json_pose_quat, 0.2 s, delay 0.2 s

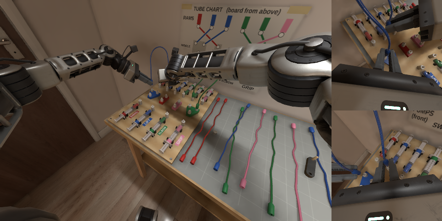R 654 127 80, 70 29 -65, 39 -92 0, 12. L 618 211 81, 30 -71 -63, -92 -39 0, 12. Base. Head 13 43. Camera 120 18 380, 71 16 -68, 22 -98 0
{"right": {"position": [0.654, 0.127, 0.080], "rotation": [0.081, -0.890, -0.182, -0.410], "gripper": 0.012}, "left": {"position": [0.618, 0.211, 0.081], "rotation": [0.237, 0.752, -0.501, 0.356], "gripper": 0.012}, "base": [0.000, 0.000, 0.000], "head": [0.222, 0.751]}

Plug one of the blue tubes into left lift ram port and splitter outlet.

{"right": {"position": [0.653, 0.128, 0.059], "rotation": [0.082, -0.890, -0.182, -0.410], "gripper": 0.000}, "left": {"position": [0.617, 0.211, 0.060], "rotation": [0.244, 0.749, -0.497, 0.364], "gripper": 0.000}}
